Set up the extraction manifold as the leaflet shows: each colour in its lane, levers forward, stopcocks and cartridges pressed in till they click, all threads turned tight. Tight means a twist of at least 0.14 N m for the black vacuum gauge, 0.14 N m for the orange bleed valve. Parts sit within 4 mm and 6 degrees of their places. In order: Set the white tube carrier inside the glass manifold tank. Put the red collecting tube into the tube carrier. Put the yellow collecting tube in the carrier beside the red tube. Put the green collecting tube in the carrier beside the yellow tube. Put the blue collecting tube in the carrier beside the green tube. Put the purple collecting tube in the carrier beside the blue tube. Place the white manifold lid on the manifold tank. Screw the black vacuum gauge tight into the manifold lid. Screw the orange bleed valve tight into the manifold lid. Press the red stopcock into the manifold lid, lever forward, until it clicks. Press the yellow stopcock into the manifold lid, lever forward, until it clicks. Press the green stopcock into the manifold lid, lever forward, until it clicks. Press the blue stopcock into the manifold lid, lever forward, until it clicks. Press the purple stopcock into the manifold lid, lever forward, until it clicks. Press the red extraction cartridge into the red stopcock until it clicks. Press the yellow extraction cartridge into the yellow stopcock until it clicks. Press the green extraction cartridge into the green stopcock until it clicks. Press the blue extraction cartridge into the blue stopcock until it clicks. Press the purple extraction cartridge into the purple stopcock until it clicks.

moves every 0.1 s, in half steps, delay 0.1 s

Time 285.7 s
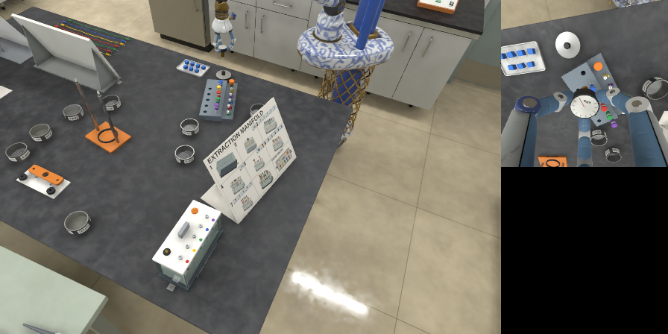C551 R474722613500600500554500416035t500475646i522513646m478513646e550654642

R504480501500470500500
hold
hold
hold
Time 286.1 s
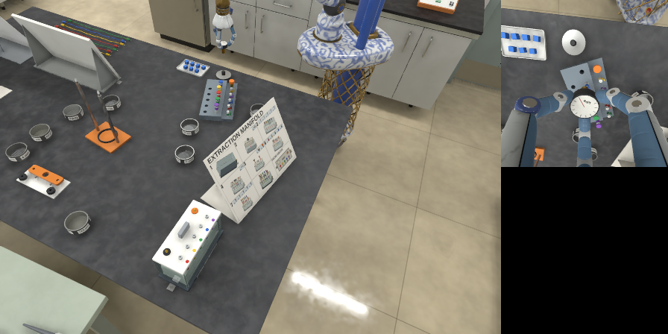C551 R474720613500600500564500424035t500475646i522513646m478513646e550652643

R500498502
B498502500
B495505500
B491508499
B487511499
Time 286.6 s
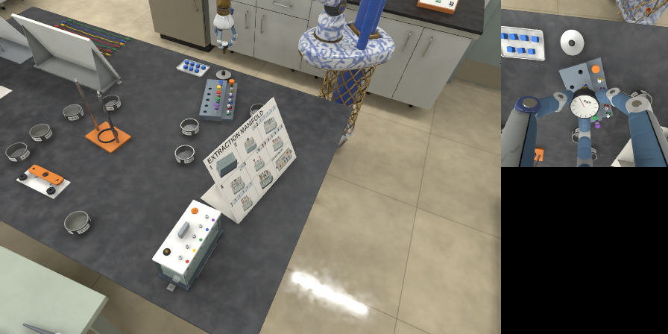C551 R477720612500600500564500423035t500475646i522513646m478513646e553652642

B483515499
B479518499
B476521498
B473523498
